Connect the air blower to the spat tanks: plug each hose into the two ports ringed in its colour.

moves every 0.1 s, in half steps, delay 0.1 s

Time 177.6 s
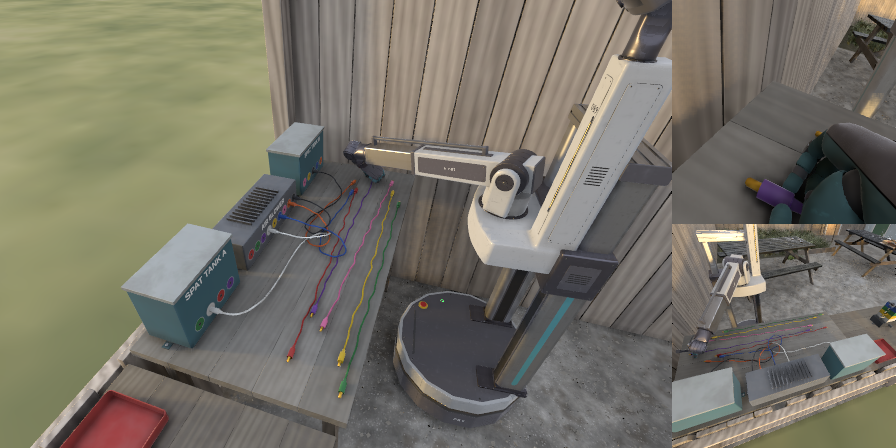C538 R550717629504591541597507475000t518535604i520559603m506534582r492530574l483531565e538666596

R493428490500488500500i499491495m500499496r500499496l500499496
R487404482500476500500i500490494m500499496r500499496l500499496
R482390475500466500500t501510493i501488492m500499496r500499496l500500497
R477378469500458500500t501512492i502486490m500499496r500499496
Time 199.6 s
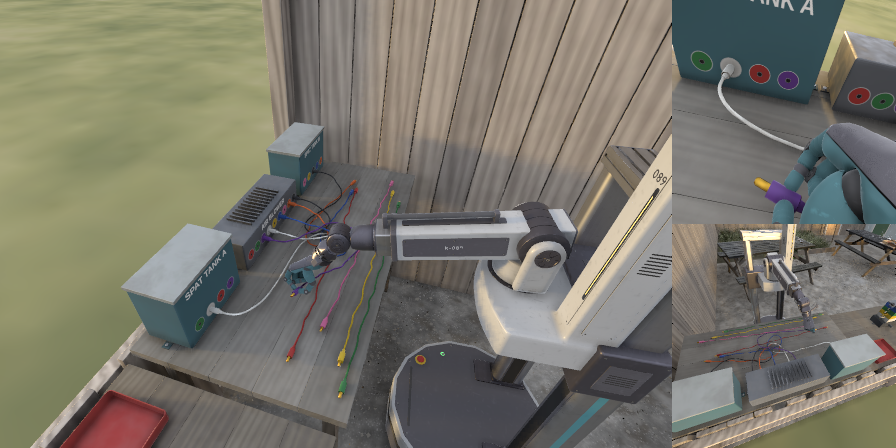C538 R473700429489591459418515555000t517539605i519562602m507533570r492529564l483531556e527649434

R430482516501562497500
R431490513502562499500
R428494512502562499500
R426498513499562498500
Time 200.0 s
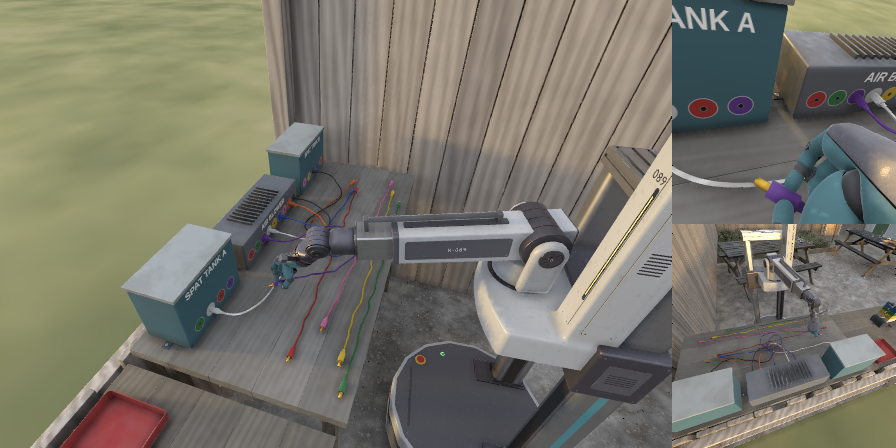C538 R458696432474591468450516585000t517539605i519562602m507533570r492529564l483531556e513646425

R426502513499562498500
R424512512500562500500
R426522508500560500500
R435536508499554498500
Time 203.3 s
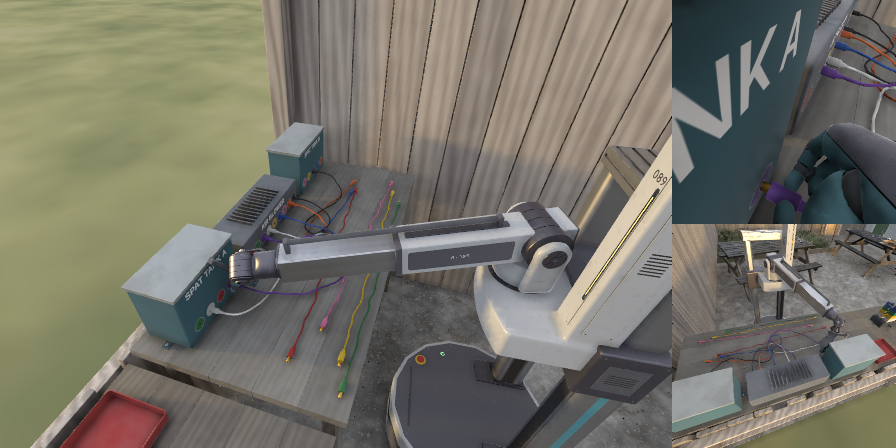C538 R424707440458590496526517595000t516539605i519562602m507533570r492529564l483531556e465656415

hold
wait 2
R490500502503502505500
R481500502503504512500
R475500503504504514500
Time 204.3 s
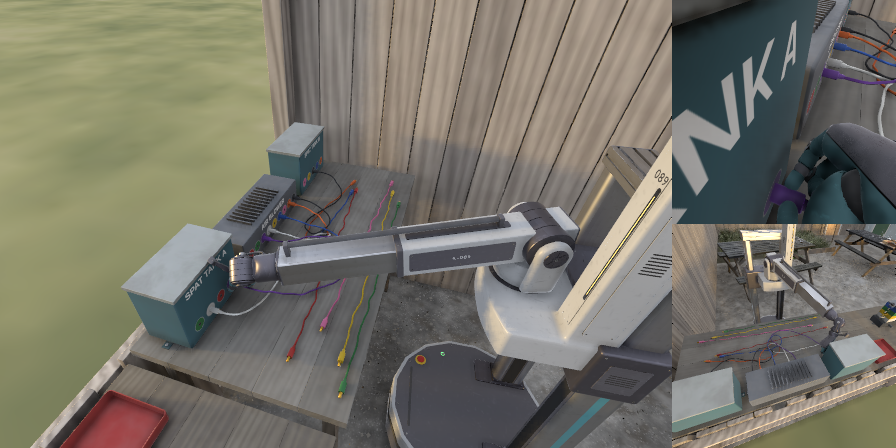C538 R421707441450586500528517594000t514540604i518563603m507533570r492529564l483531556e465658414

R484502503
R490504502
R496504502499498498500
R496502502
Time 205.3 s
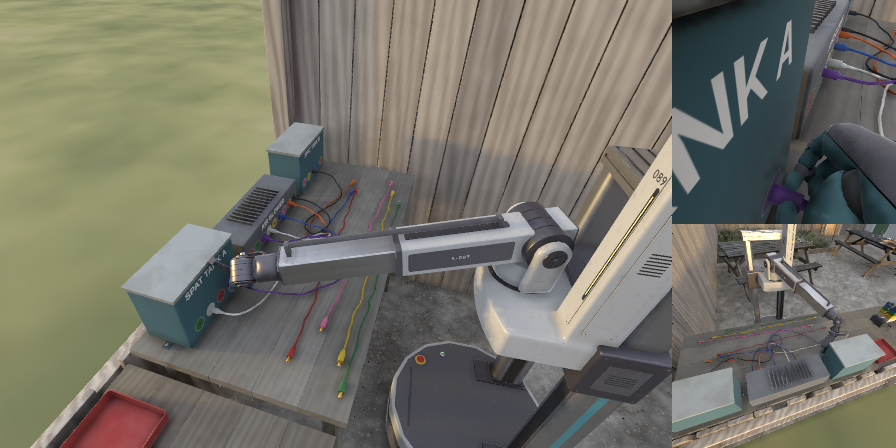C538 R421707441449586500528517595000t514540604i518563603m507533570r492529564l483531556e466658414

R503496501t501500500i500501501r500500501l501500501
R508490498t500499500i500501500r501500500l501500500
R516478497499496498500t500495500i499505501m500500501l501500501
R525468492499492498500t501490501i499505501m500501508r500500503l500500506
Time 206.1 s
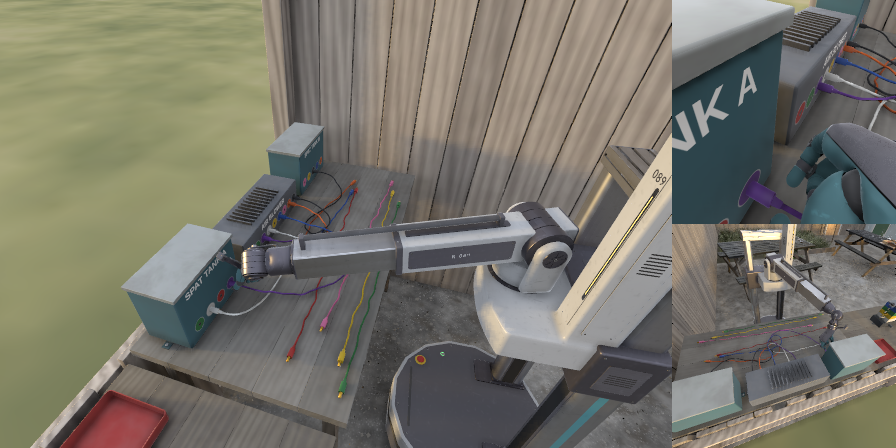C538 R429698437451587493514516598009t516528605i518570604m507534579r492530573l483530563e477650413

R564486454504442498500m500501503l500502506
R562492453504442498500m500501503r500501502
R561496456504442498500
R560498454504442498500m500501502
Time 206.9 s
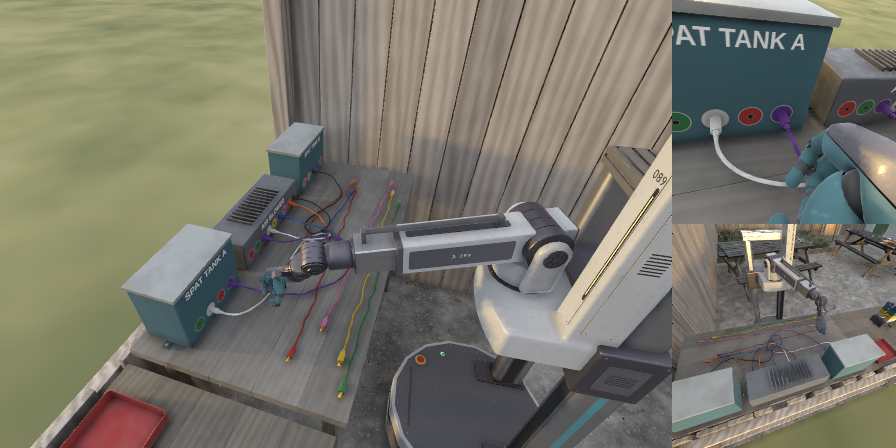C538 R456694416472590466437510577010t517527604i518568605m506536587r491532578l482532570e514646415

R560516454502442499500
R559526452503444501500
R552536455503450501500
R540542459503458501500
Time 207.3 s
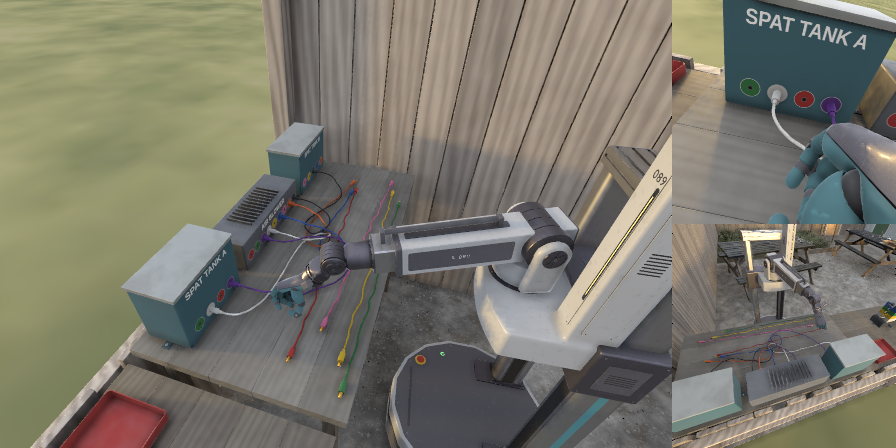C538 R469698405487591460411508546010t517528604i518568605m506536587r491532578l482532570e526648417

R525542468500474500500
R511536477499488498500
R502522490499496498500
R499508498
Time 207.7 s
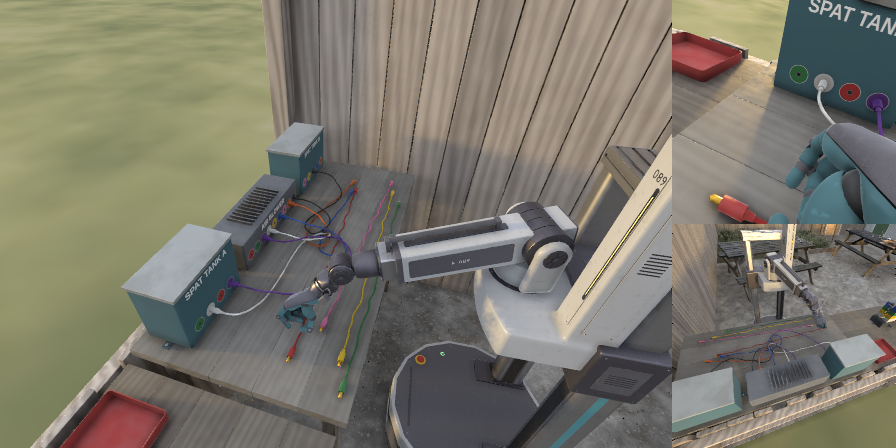C538 R475705399495591459404506527010t517528604i518568605m506536587r491532578l482532570e530655415

hold
hold
R494506487
R492516473500498500500
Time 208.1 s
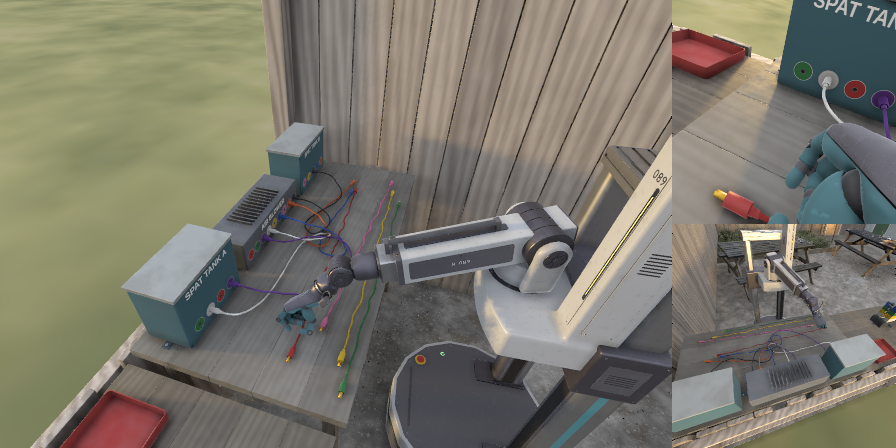C538 R475707397495591459404507526010t517528604i518568605m506536587r491532578l482532570e529656415

R490528465500496500500
R490538465
R492540475
R496536486
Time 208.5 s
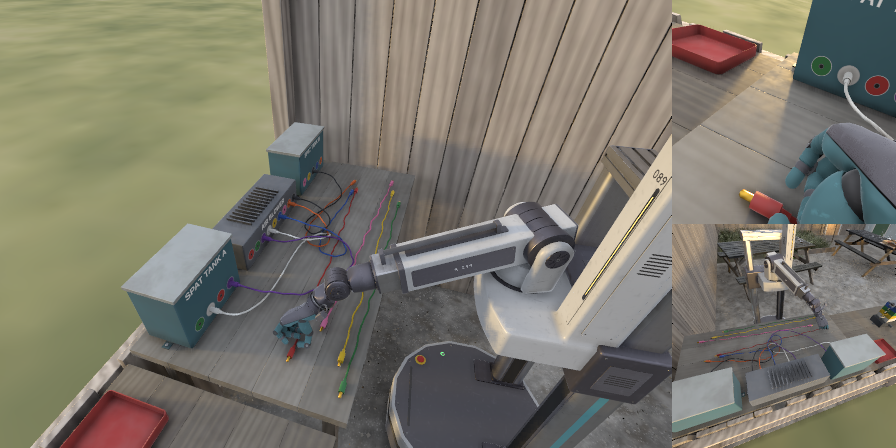C538 R473713390496591459403507524010t517528604i518568605m506536587r491532578l482532570e527660410

R498528496
R498518501
R499508503
hold
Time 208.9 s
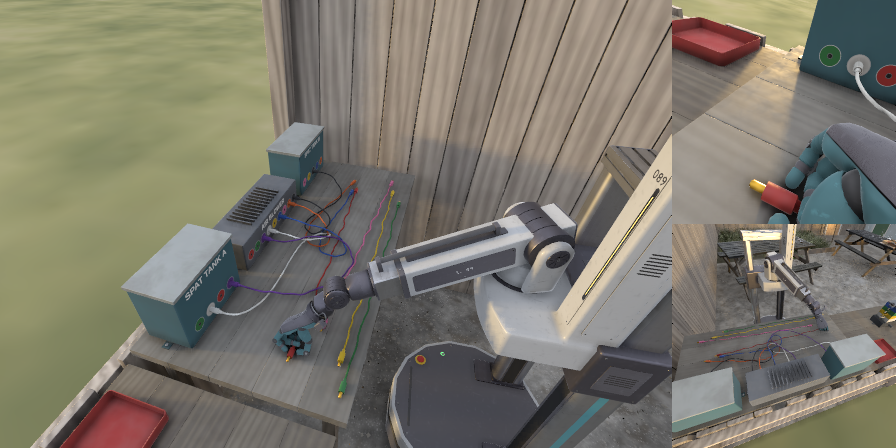C538 R473718389496591459403507524010t517528604i518568605m506536587r491532578l482532570e526665408

hold
Rt500503500i500497500
R499504503t500505500i500496500
Ri500496500
Ri500496500
Rt500502500i500496500
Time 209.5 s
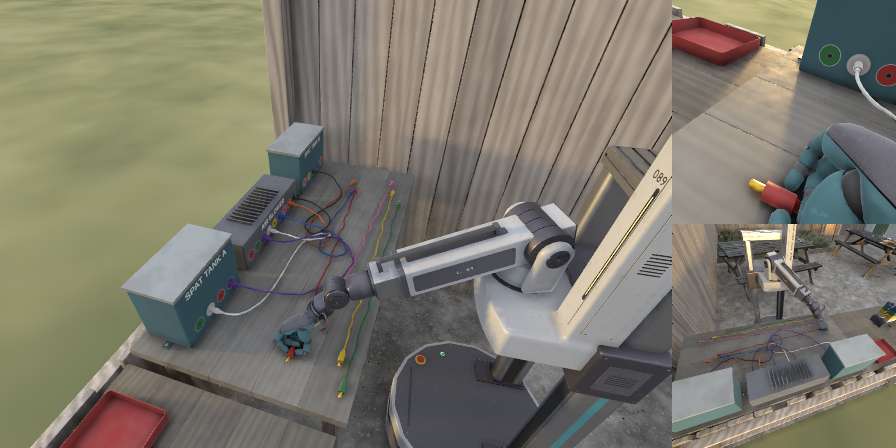C538 R473718389496591459403507524004t517531604i518564604m506536587r491532578l482532570e526666409

Ri500496500
Ri500500501
Rt501508495i502491495m500499498r500499497l500500499
Rt503518489i504483488m500498496r500499496l501499497
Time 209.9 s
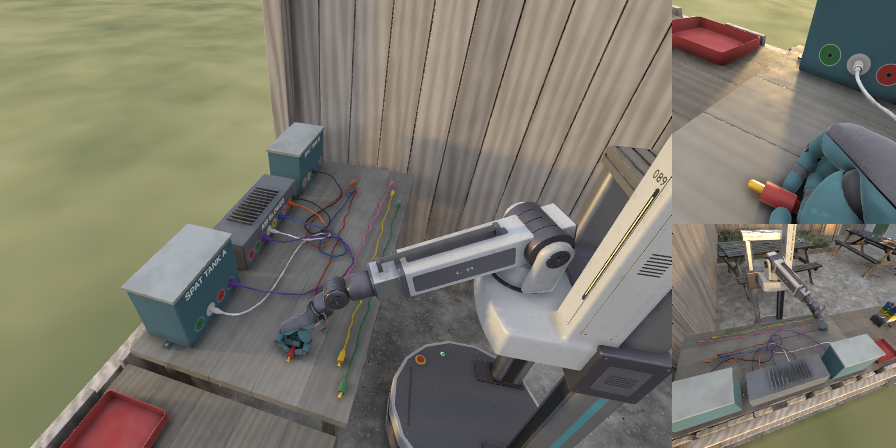C538 R473718389496591459403507524001t517533605i518561604m506536587r491532578l482532570e526666409

Rt503521487i505480485m500498496r500499496l502499496
R498492501t502516491i503485490m500498496r500499496l502500496
R499478503t501511494i502490494m500498496r500499496l502500496
R495460504499506498500t501509494i502492495m500499496r500499496l501499496
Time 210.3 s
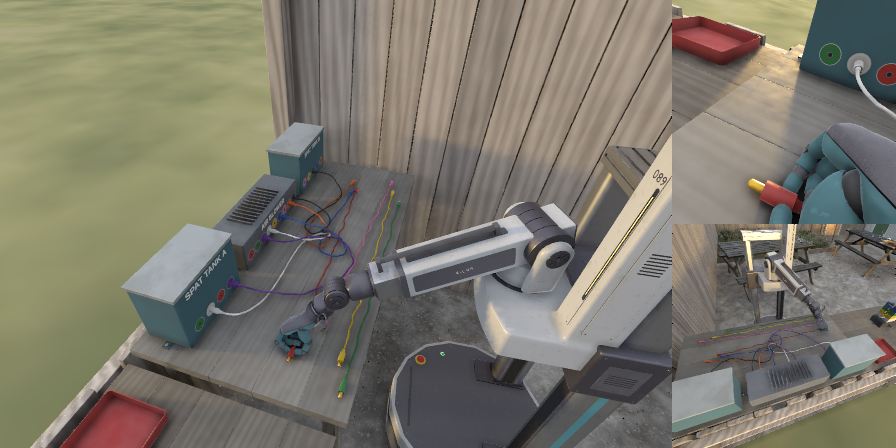C538 R473718389496591459403507524000t518535604i519559603m507534582r491530575l483531565e526665408

R491442509499520498500i502491495m500499496r500499496l500499496
R483430515499534498500m500499496r500499496l500499496
R473420522499548498500t501510494i502488493m500499496r500499496
R462422531498556496500t501512492i502486491m500499496r500499496l501500498
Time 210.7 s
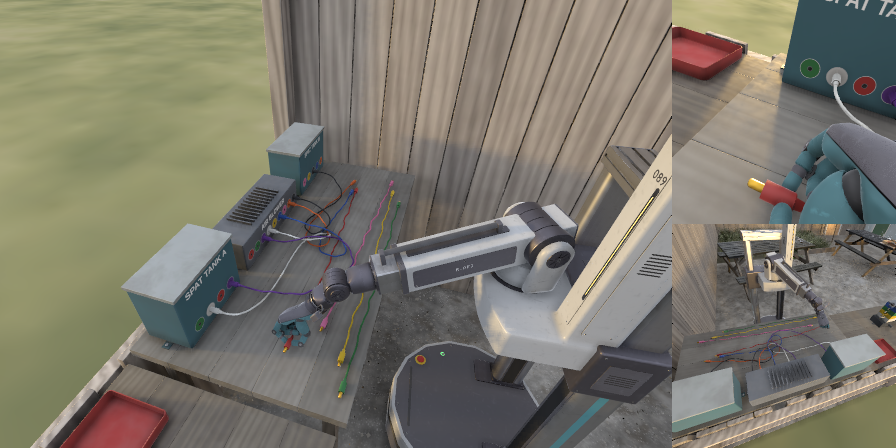C538 R471707390492591460407508537000t518535603i519560604m507532577r492529570l483530560e526656407

R453430540498560496500t501515490i501483488m500499496r500500496
R444444546498562496500t502517488i500482487m500500497r500500496l500501499
R439462549500562496500t504520486i503480485m500500498
R434478553498562496500t504522484i504479483m500501498r500500497
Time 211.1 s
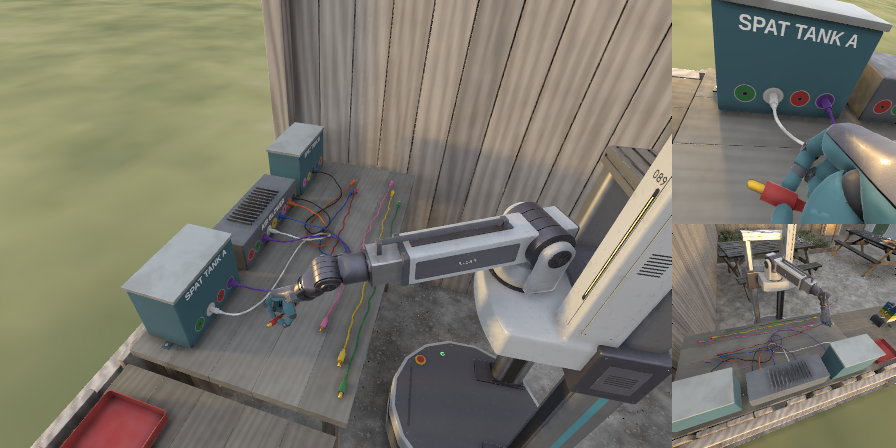C538 R462693398478591465431511571000t517536604i520560603m507531572r492528566l484530557e519644402

R431490555498562496500m500501498r500500497
R431504555499562498500
R431516555499562498500
R434532556496562497500
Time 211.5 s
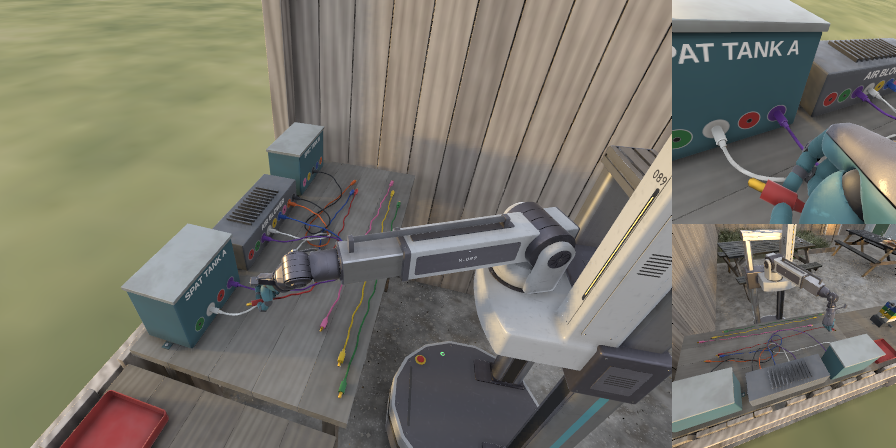C538 R448690410467591476469513594000t518536604i519559603m507532570r492528565l483531556e501641400

R434548553496562497500
R438556547497558499500
R444558540497550499500
R455554530499536498500
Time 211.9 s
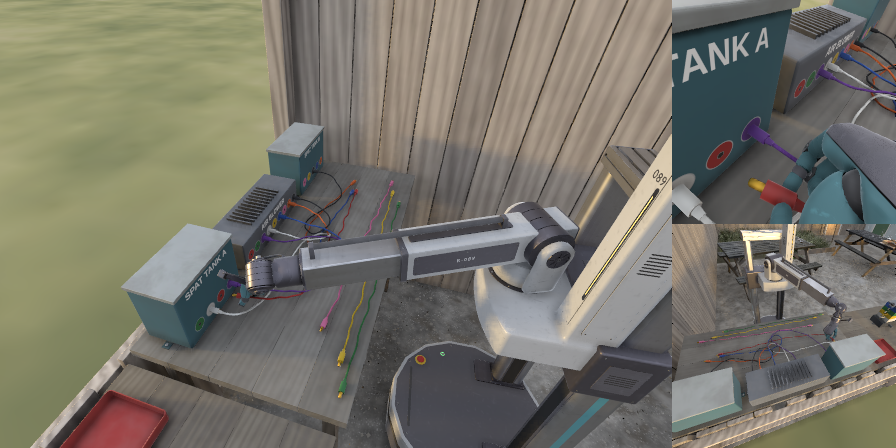C538 R434698421460591490512516598000t518536604i519560603m507533570r492528564l483531556e479648401

R463544520500520500500
R477528511t503518487i504482487m500500499l501500500
R490512507t502514490i503485490m500499498r500500497l500500498
Rt502509493i502489494
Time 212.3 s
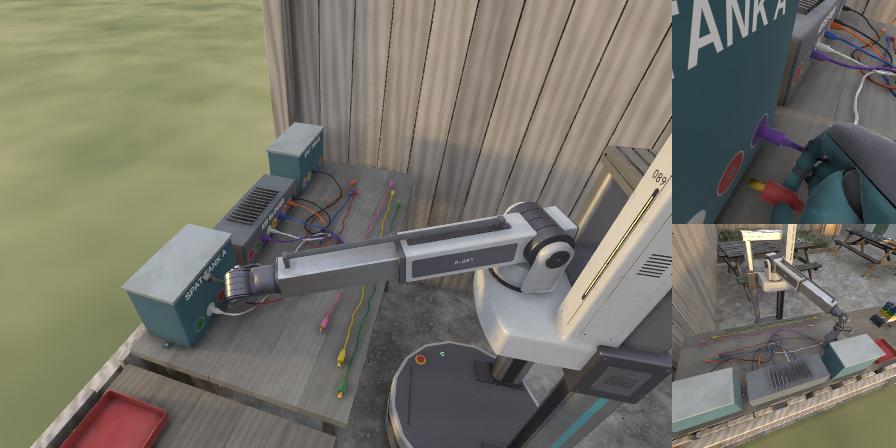C538 R426708425459591497529516594000t518536604i519560603m507533570r492528564l483531556e466656402

Rt501508494i502490495l501500500
Rm500500501r500500499l501500501
hold
hold
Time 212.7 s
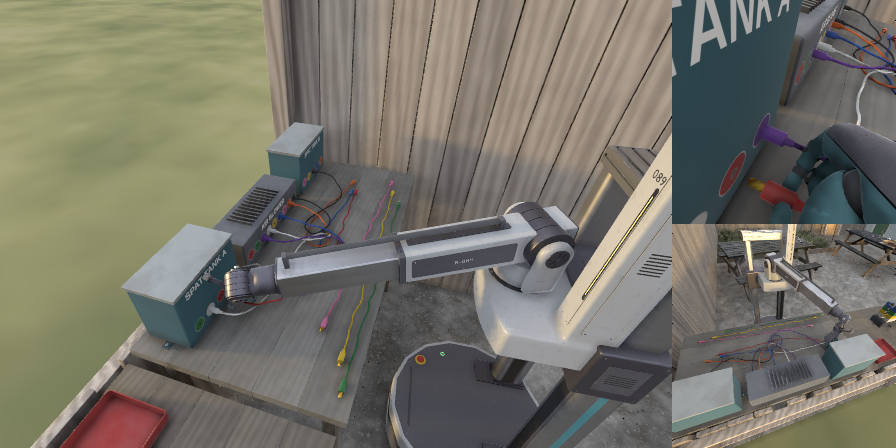C538 R426708425459591496528516594000t518536603i519561604m507532568r492528562l483531555e466656402

hold
hold
hold
R496500502499500498500i502489493m500501501r499501500l500500502
R493500503
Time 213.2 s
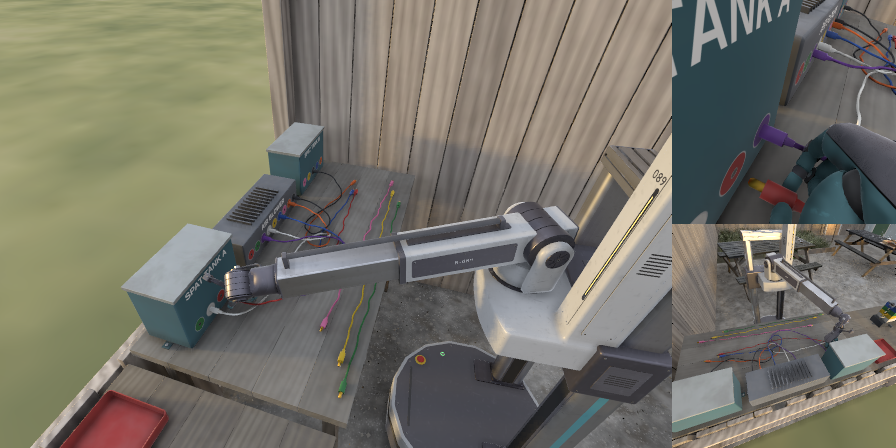C538 R426708425459591496528516595000t518536603i519561604m507532569r492528563l483531555e466656402

R490500507499500498500
R488500508498502496500
R487500506
R489500505
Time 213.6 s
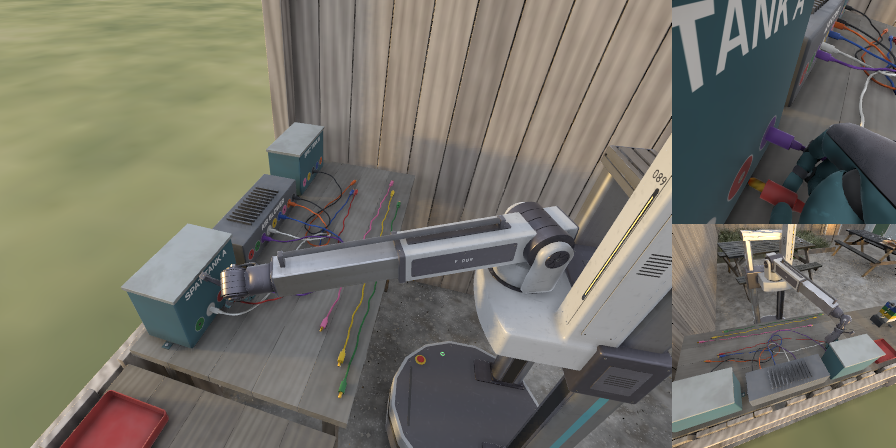C538 R424708426461592496529517594000t518536603i519560604m507533570r492529564l483531556e464656403

R491500504
R491500504
R489500505501500502500
R489498505500500504500
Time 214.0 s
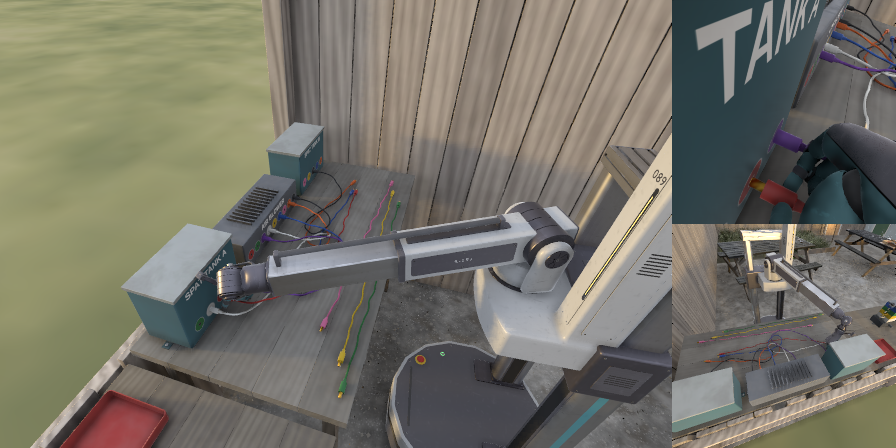C538 R422708427461592496529516594000t518536603i519560604m507533570r492529564l483531556e461656403

R490498502500500504500t501509495i503487492
Rt502511493i504485490
Rt502514491i504483487
Rt503517490i505481486
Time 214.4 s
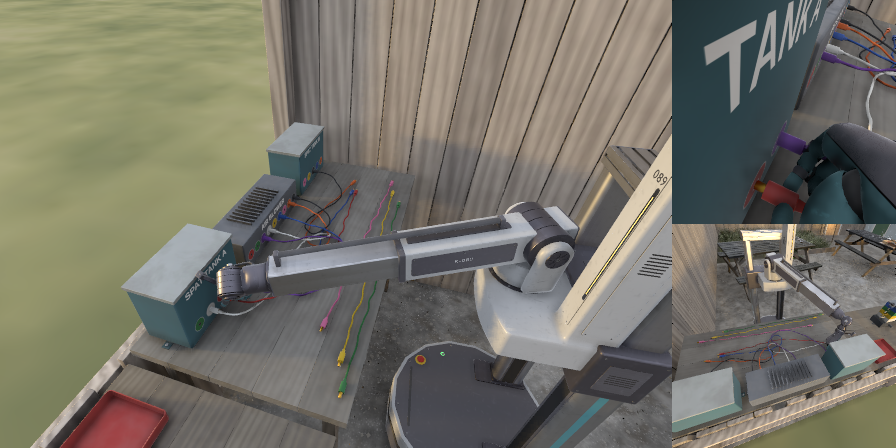C538 R421708427459591496529517594000t517536603i519560604m507533570r492529564l483531556e461656404

Rt503519488i505479484
R492500502502500504500t504521485i506478482
R483500501502500510500t504524484i506476480
R476500500504502514500t504524483
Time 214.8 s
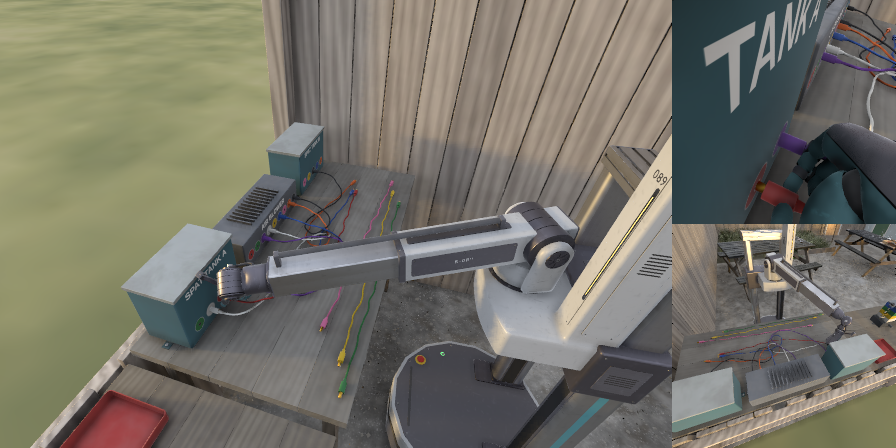C538 R420708427457590497529517594000t518536603i519560603m507533570r492529564l483531556e461657403

R472498502503500512500
R470500501502500508500
R473502499
R479502497501498502500
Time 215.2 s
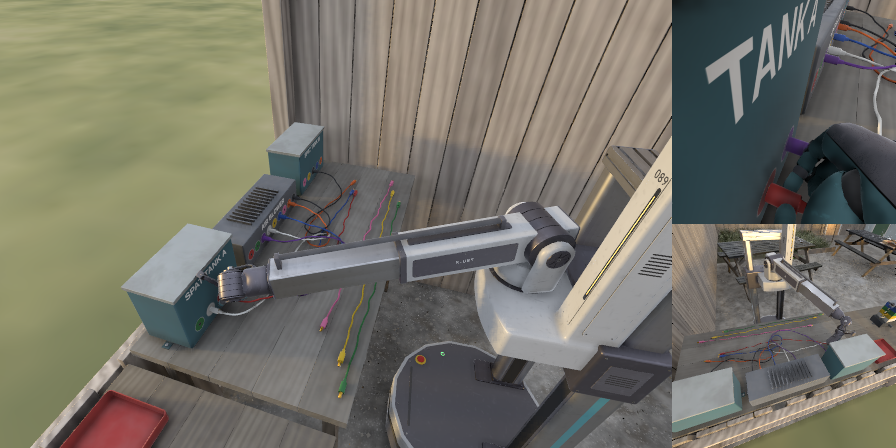C538 R418707428451587500530517594000t515537603i519560603m507533570r492529564l483531556e461658403

R482502500501498502500
R485502501
R494502501499498498500
R497502499
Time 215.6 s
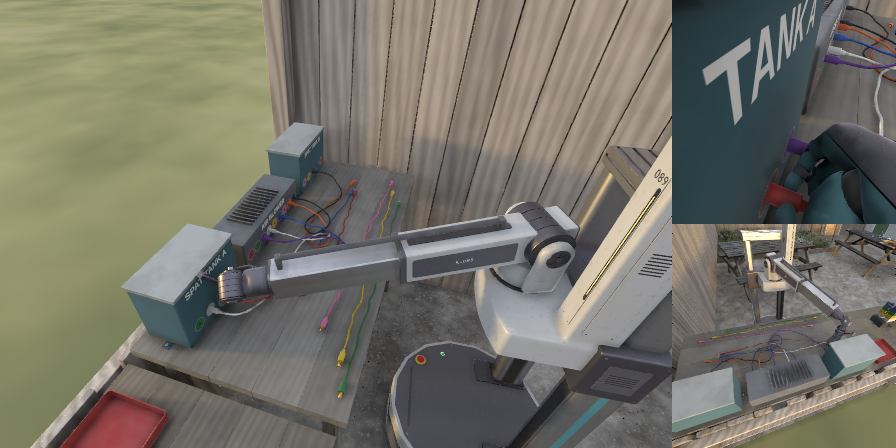C538 R418707428450587500530517594000t515537603i519560603m507533570r492529564l483531556e461658403

hold
Rt505524482i506476481
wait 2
R496500500t503514491i503485491
R498500501t500501499i500498499r500500499l500500501
R498498501t500499500i500501500r500499500l501500500
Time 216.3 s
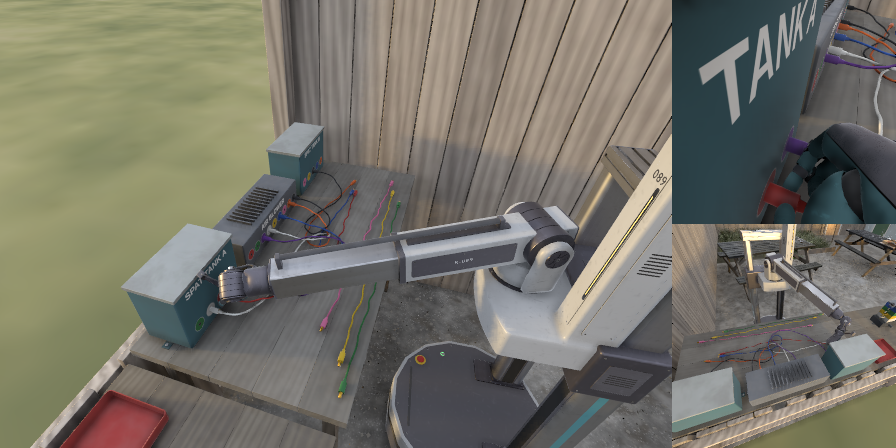C538 R418707428451587499529517594000t515537604i519561604m507533570r492529564l483531556e462658403

R500496500r499500500l501500500
R503494501t500499499i500500499r500501500l501500500
R506490499t500498500r500501500l499500500
R514480498t500495500i499503500l499500500
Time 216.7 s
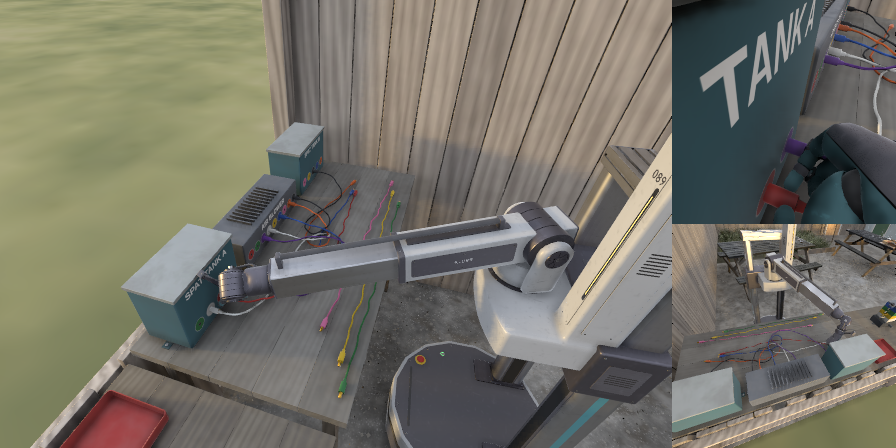C538 R418706428451587499529517594000t515535603i518563604m507533570r492529564l483531556e462657403

R522468494t501492501i499507501m500500506r500500503l500499505
R531454492t502494501i499505501m500501505r500499507l500500510
R540446490t502497500m500502510r500501509l500501511
R546442489i500500501m500501506r499502507
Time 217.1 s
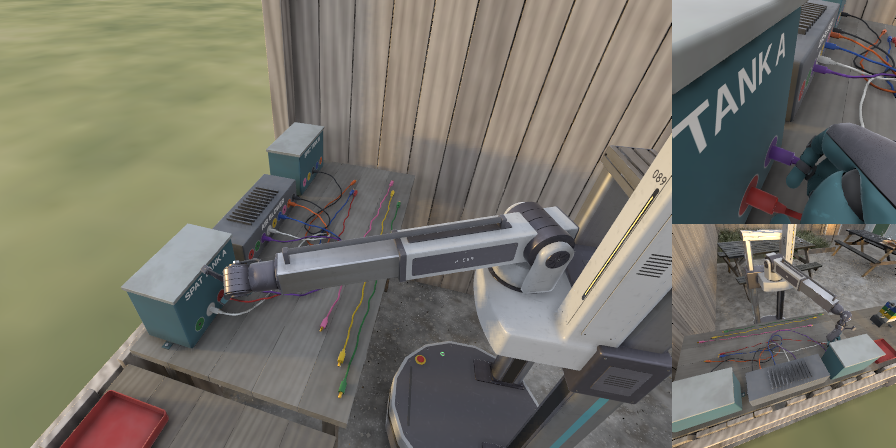C538 R424699426451587499529517594008t516528604i517569605m507533575r492529570l482530563e467652401

R544444490r499502505l500502504
R536458492m500501503l500501502
R525470492m500501503r500501502l500501502
R514484496m500501503
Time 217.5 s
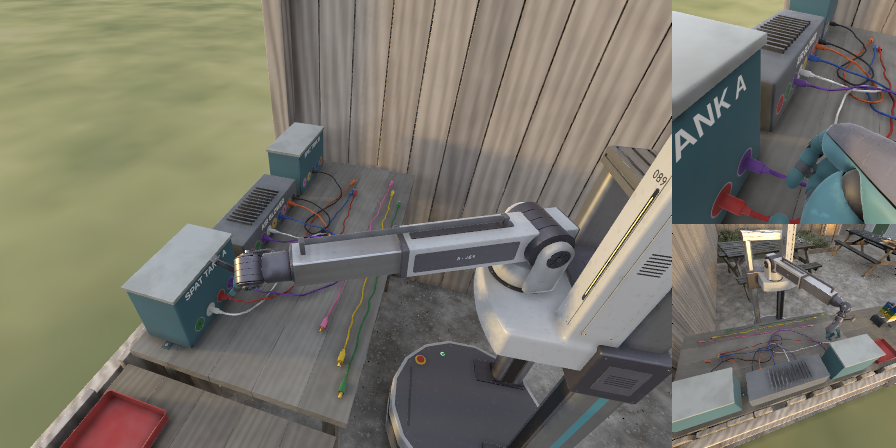C538 R432689423451587499529517594009t517527604i518569605m507534581r491531576l481532568e476642400

Rm499501503r500500501
Rm499501503l501500501
Rm500501503
Rm500501502l501500501 B500499500
Rl500500501 B499492500
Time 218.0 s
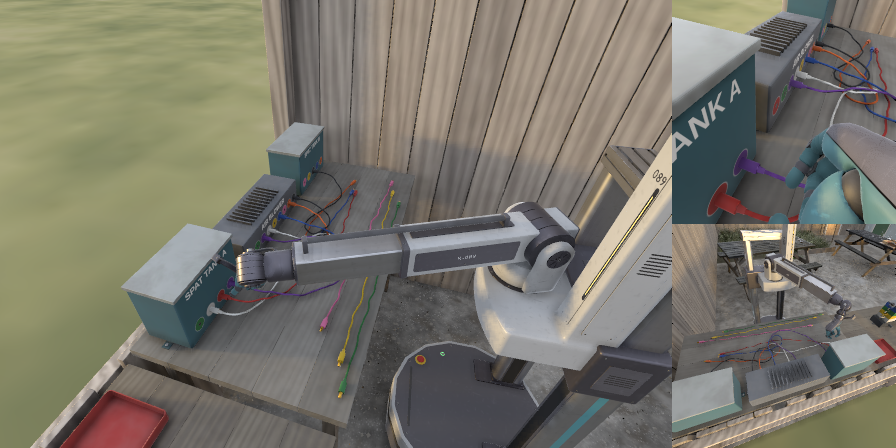C538 R433687423451587499529517594010t517527604i518569605m506536586r491531578l482532570e477640399

B498479500
R502498508500500500500 B496464500
R502498508 B494451500
B494444500
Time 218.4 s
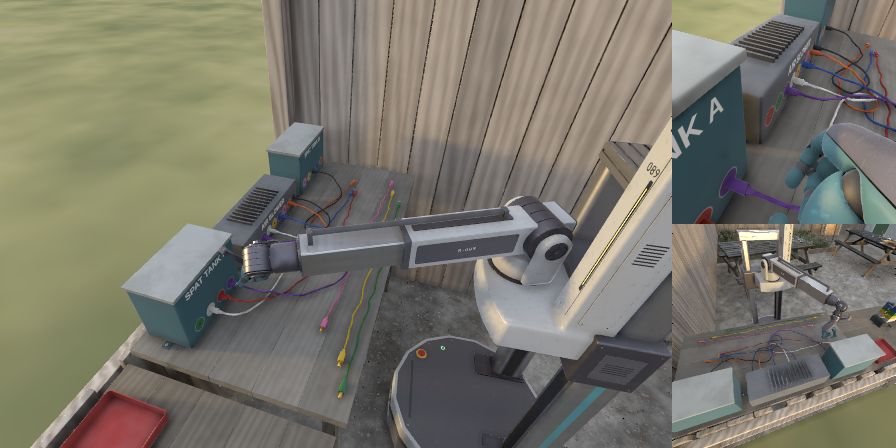C538 R437687433451587500529517594010t517527604i518569605m506536586r491531578l482532570e480640407

B494442500
B494444500
B494451500
B496462500
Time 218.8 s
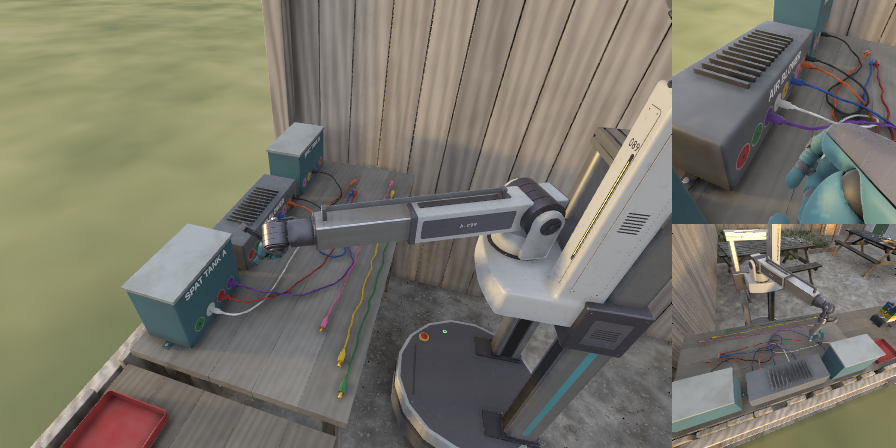C538 R444687456451587500529517594010t517527604i518569605m506536586r491531578l482532570e487640429

B498476500
hold
hold
hold
